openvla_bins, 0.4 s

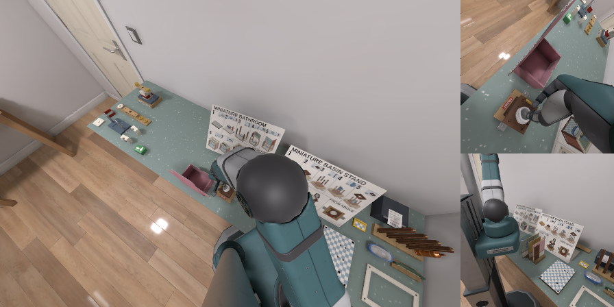R -40 157 781, 40 59 70, -71 -29 65, 3, tips 15 34 125, 16 60 126, 6 44 74. Base. Head 61 62. Camera 900, 0 -46 -89

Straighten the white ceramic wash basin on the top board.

141 138 130 138 125 140 9 128 128 128 128 128 128 128 128 128 128 128 128 128 128
